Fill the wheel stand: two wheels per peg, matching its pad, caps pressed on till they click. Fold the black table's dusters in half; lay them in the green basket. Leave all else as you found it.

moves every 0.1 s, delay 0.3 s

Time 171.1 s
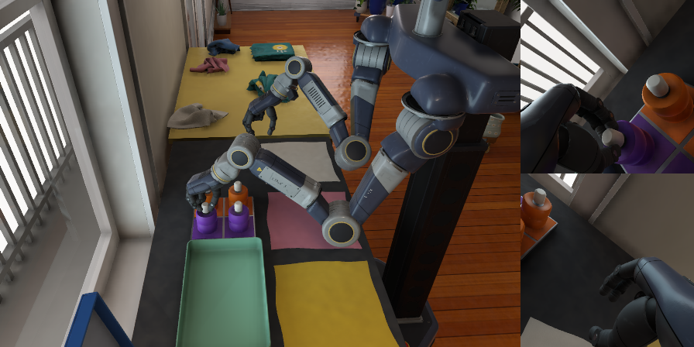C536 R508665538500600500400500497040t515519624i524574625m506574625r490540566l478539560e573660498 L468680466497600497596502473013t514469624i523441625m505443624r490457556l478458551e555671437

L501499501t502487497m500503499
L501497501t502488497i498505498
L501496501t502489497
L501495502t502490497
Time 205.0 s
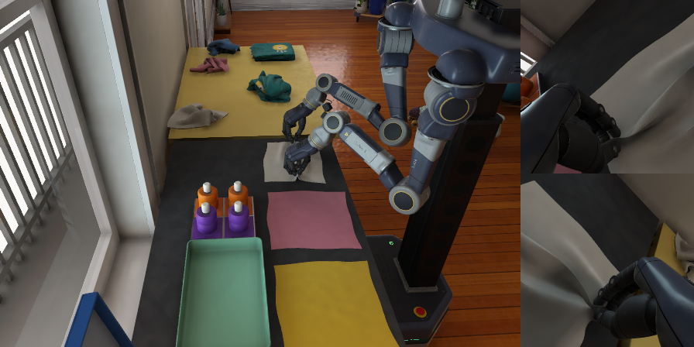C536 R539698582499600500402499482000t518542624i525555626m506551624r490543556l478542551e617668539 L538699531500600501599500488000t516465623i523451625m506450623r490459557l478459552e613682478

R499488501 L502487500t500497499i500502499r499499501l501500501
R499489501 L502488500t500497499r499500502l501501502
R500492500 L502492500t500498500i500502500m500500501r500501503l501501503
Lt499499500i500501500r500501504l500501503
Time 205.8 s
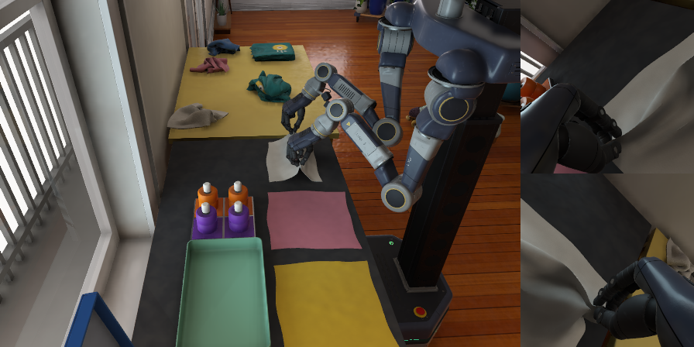C536 R538689582500600500402500482000t518542624i525555626m506551624r490543556l478542551e612669541 L539690531500600500599500488001t515466624i524452625m506449625r490459560l478460555e608682479

Ll500500502
Ll500500501
Lr500500501
hold
hold
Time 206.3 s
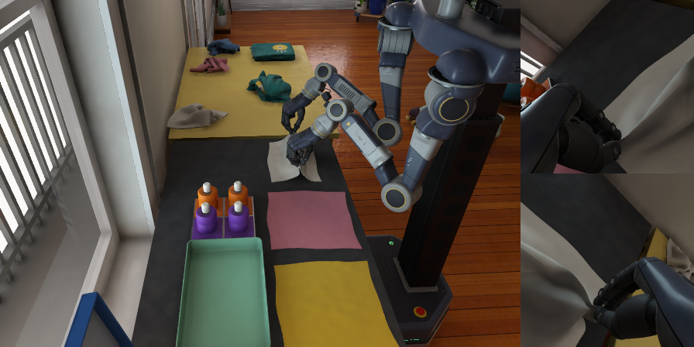C536 R538689582499600500402500482000t518542624i525555626m506551624r490543556l478542551e613669541 L539690531500600500599500488001t515467624i523454624m506449626r490460563l479461558e608682479

Ll500500501
hold
R500496500 L501496500r500500501
R499491500 L499490500
R498485500 L498485500
R497481500 L498481500
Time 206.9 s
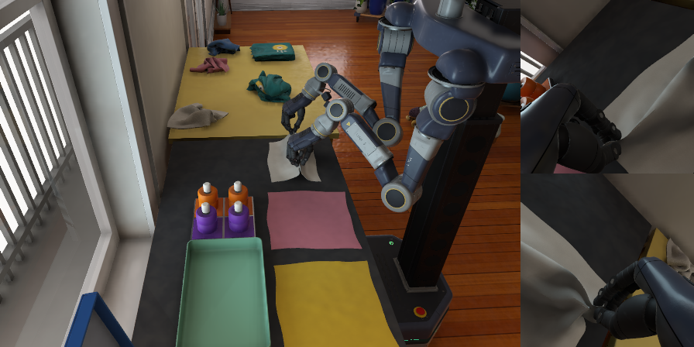C536 R538689582499600500402500482000t518542624i525555626m506551624r490543556l478542551e612669541 L539690531500600500599500488001t515467624i523454624m506449626r490460564l478461559e608681479

R496480500 L497479500
R496479500 L497478500
R496479500 L497478499
R496479499 L497478499
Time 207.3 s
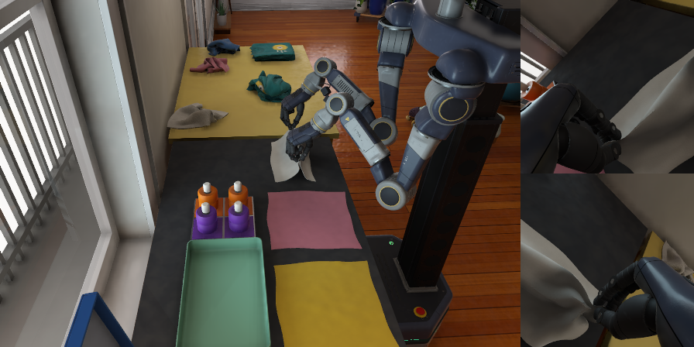C536 R537682582499600500402499482000t518542624i525555626m506551624r490543556l478542551e606668541 L538683531500600500599500488001t515467624i523454624m506449626r490460565l478461559e601680481

R497481499 L498480500
R498485500 L499484500
R499490500 L500490500
R500495500 L500495500
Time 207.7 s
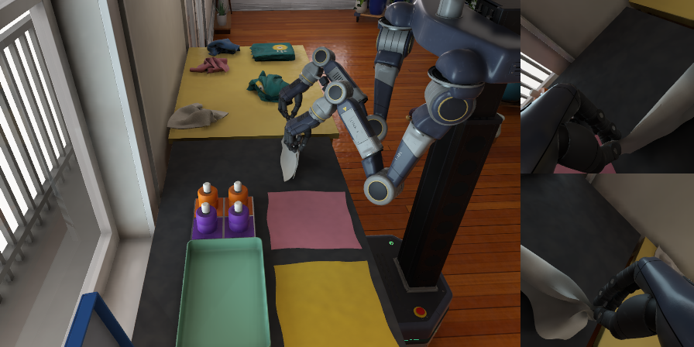C536 R534673582499600500402499482000t518542624i525555626m506551624r490543556l478542551e597665541 L536673531500600500599500488001t515467624i523454624m506449626r490460565l478461559e593677483

hold
hold
hold
hold
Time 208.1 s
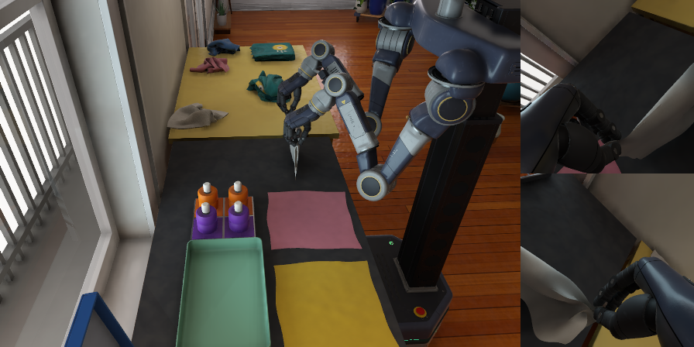C536 R534670582499600500402499482000t518542624i525555626m506551624r490543556l478542551e594664541 L535670531500600500599500488001t515467624i523454624m506449626r490460565l478461559e590676484

L501500500
hold
hold
hold
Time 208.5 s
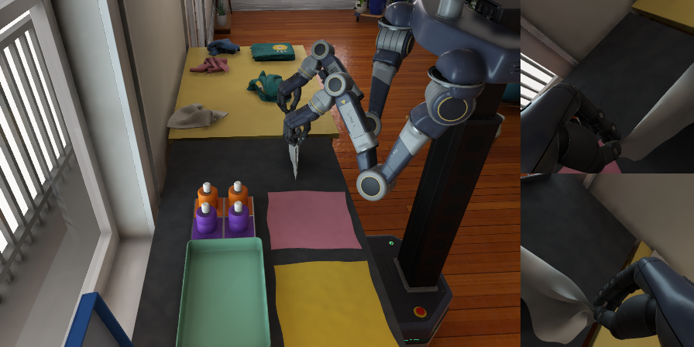C536 R534670582499600500402499482000t518542624i525555626m506551624r490543556l478542551e594664541 L535670531500600500599500488001t515467624i523454624m506449626r490460565l478461559e590676484

R498496499 L498496500
R495493499 L495493500
R492490500 L492490499
R491489500 L491488499
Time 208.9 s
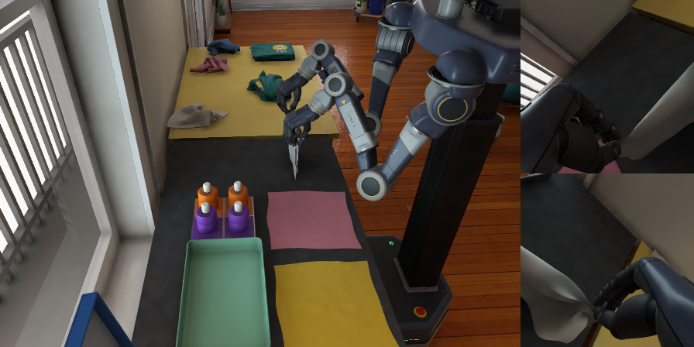C536 R534670582499600500402500482000t518542624i525555626m506551624r490543556l478542551e593664541 L535670531500600500599500488001t515467624i523454624m506449626r490460565l478461559e590675484

R493490500 L493490500
R496492500 L496493500
R498495499 L498495500
R500498499
